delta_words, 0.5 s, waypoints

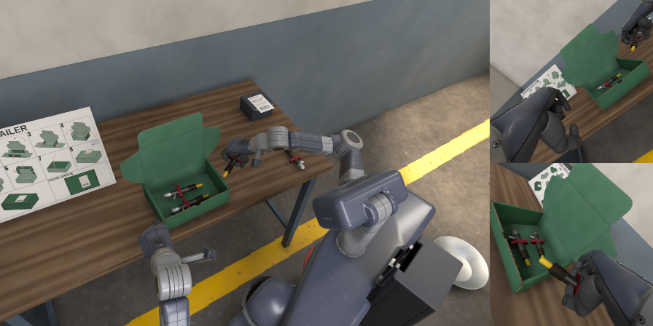R 41 953 822, -14 99 8, -91 -16 38, 7, tips 18 30 108, 19 58 109, 6 45 63, -10 42 56, -22 42 51. L -150 877 448, -15 94 31, 42 34 -84, 17, tips 17 -25 106, 17 -69 107, 6 -44 74, -10 -40 66, -21 -39 59. Base. Camera 1085, 7 75 65, 100 -9 0

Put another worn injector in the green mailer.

R left 180 down 16 near 93 tipnear 2 ccw 25 tipright 3 close 7t499515490i505476482m500500500r500501499l501499501 L near 1 tipaway 0 open 1t500500500i500500500m500500500r500500500l500500500 B500500500
